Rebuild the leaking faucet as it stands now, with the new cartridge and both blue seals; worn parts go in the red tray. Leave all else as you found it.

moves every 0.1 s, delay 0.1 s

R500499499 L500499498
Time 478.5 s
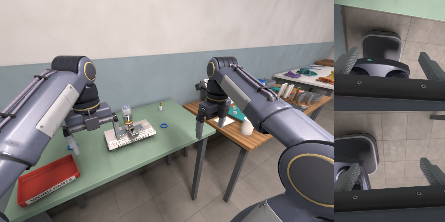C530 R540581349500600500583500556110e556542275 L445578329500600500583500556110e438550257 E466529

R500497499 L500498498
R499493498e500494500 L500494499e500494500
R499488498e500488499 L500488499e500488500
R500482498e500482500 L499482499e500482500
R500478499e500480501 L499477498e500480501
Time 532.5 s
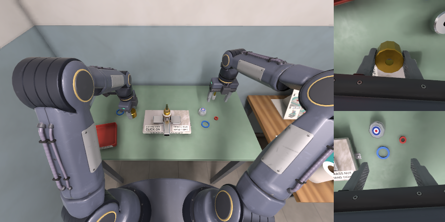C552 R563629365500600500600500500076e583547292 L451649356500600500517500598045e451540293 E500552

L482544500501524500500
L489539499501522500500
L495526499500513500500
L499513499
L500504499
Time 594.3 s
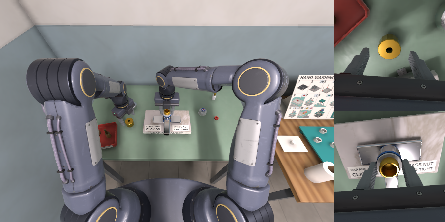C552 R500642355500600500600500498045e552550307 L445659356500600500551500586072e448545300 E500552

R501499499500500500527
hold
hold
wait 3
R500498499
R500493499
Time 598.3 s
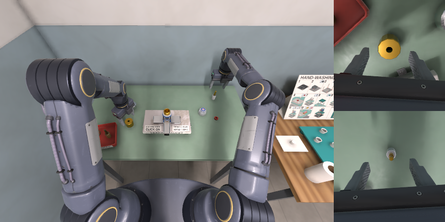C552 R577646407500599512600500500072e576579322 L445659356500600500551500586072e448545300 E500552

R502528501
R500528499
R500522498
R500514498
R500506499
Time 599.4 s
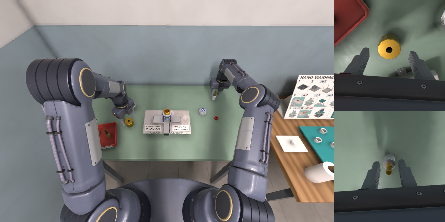C552 R578661408500599512600500500033e577585324 L445659356500600500551500586072e448545300 E500552

hold
hold
hold
R500497498
R500493498
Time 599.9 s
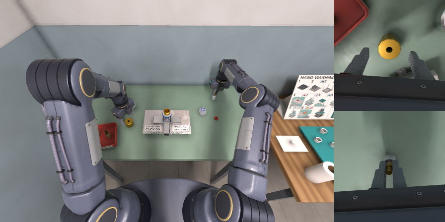C552 R578661408500599512600500500010e577585324 L445659356500600500551500586072e448545300 E500552

R495485496e502493496
R487477491
R477471483
R467471477
R461472473
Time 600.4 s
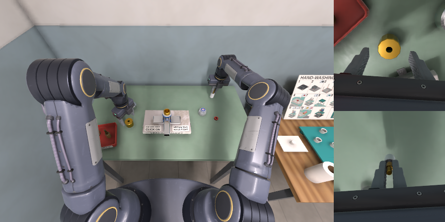C552 R569650401500599512600500500010e577572318 L445659356500600500551500586072e448545300 E500552

R459475472
R457475470
R458477470
R458478471500501500500
R457479471
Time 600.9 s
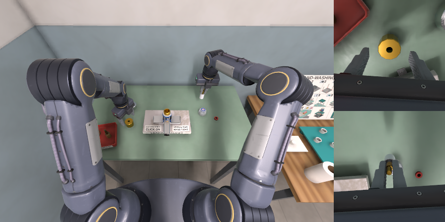C552 R549638388500599512600500500010e573559310 L445659356500600500551500586072e448545300 E500552

R457480470
R456481469e489486487
R456482470
R456483470
R456484469
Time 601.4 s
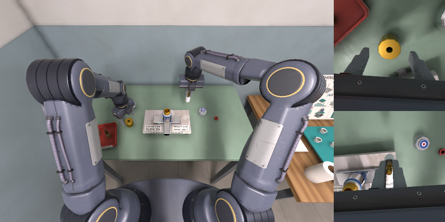C552 R525628372501599512600500499010e566548302 L445659356500600500551500586072e448545300 E500552

R457486469
R457489470
R459495472
R468501478
R483507488
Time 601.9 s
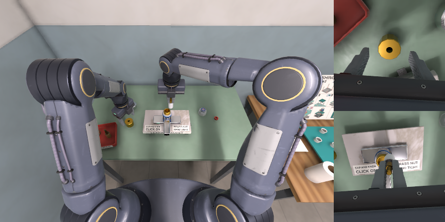C552 R501623356501599512600499499010e556543297 L445659356500600500551500586072e448545300 E500552

R494508495
hold
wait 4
R501499499
hold
hold
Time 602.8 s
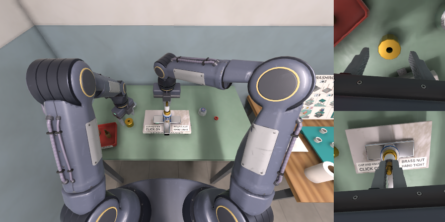C552 R500625355500599512600500499010e555543297 L445659356500600500551500586072e448545300 E500552

hold
R501504500 L500512499
R501508500 L501524499
R500512500 L501527499
R500513499 L500520499
R501515500 L500511499
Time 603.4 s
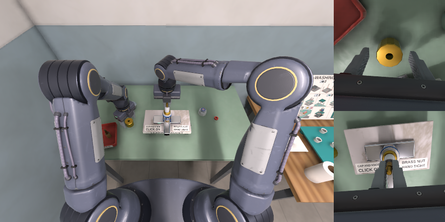C552 R500628355500599512600500499010e554544298 L445667356500600500551500586072e449549305 E500552

R501514500
R501512500500501500500
R501510500
R501510500 L500500500
hold
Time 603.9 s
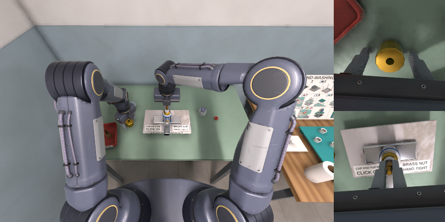C552 R499632356500599512600500498010e554545300 L445670356500600500551500586072e448550307 E500552

R501510500500500500500
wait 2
R501512500
R501514500
R501515500
hold
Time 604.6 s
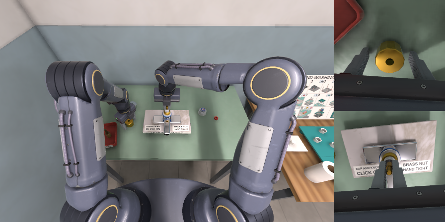C552 R499633356500599513600500498011e554545301 L445670357500600500551500586072e448551308 E500552

hold
hold
R500500500500500500500
hold
hold
hold
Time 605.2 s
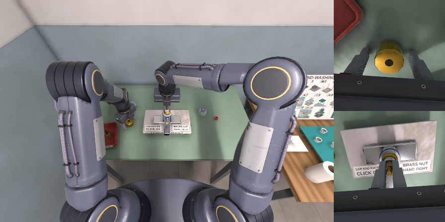C552 R500633355500599512600500498010e554545300 L445670356500600500551500586072e449550307 E500552

R500499498500500500500
hold
hold
hold
R500499499500500500540 L501499499500500500460
R500499499500500500540 L501499499500500500460
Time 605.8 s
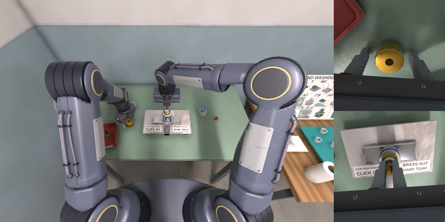C552 R500633355500599512600500498010e554544299 L445670356500600500551500586072e449550306 E500552

R500499499500500500540 L500500499501500500460
R500499499500500500540 L500500499501500500460
R500499499500500500540 L500499499500499500460
R501500499500500500540 L500499499500500500490
R501500499500500500532 L500500500500500500490
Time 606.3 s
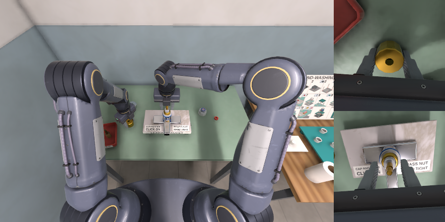C552 R499633355500599512600500498048e554544299 L445670356500600500551500586045e449550306 E500552

L500500499500500500490
hold
L500499499
R500497499
R502487499 L501495499
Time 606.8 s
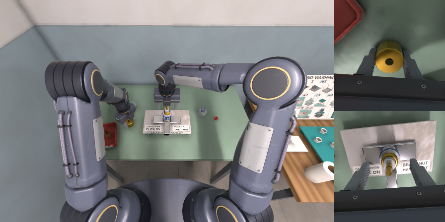C552 R500632355501599512600500498073e554544299 L445670356500600500551500586045e449550306 E500552

R505477500499500500500 L502488499500497500500
R513471500 L505472499500488500500
R522473502498500500500 L510458499500480500500
R534481504 L518452499500476500500
R544494505498500500500 L525453499500475500500
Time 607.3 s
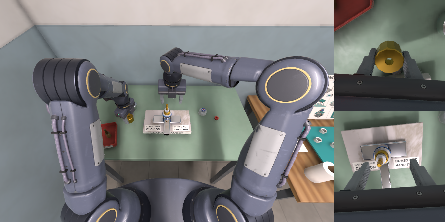C552 R509620357500599510600500498073e560542294 L449654356500600500527500596045e453543297 E500552

R549506506498499500500 L530456499500476500500
R551515507498499500500 L534457499500476500500
R550521507498500500500 L537460498500477500500
R547524506 L538464498500478500500
R547526506499500500500 L541466498500477500500
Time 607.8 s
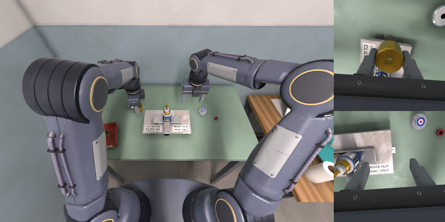C552 R535628360500600506600500499073e571543292 L467632356500600501484500599045e463537285 E500552

R546529505499500500500 L544468498500475500500
R543530505499500500500 L544471498500474500500
R542532506499500499500e517515510 L544476498500472500500
R540533506499500499500 L543484498500468499500
R539534505499500500500 L539493499500466499500
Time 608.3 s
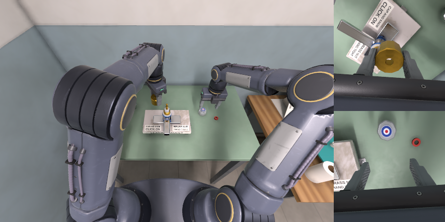C552 R557644364500600504600500499073e578547295 L489618355500600500442499581045e474538281 E500552

R538537504498499500500 L527505499500468500500
R533537504 L514516499500474500500
R523531503499500499500 L505522499500485499500
R513522501499500499500 L500523499
R504511499499500500500 L498518499
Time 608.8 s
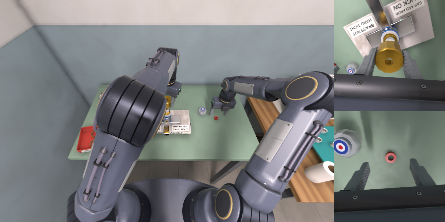C552 R574662366500600501600500500073e585557302 L500624355500600500412500548045e485543280 E500552

L499512499
R499499499 L499506498
hold
hold
hold
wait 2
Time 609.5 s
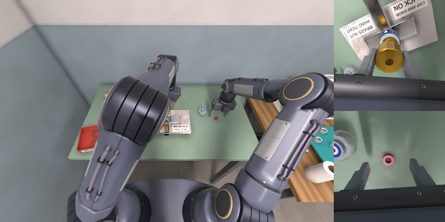C552 R575664366500600500600500500073e586559304 L500629355500600500412500548045e486544282 E500552

R498498499 L498499499
hold
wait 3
L499501499
L499504499
L499505499
